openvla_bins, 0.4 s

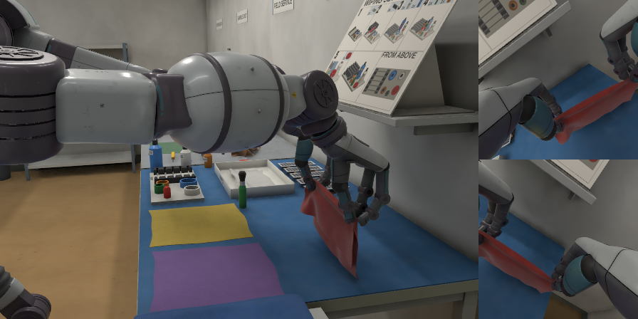R 223 101 834, 1 97 25, 98 -7 20, 0, tips 21 47 154, 30 66 156, 6 64 155. L 180 56 1021, 2 97 25, -98 6 -19, 0, tips 22 -47 152, 29 -66 154, 6 -67 154. Base. Camera 455, -2 -97 -25

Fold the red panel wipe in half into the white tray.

128 128 128 128 128 128 0 128 128 128 128 128 128 128 128 128 128 128 128 128 128 128 0 128 128 128 128 128 128 128 128 128 128 128 128
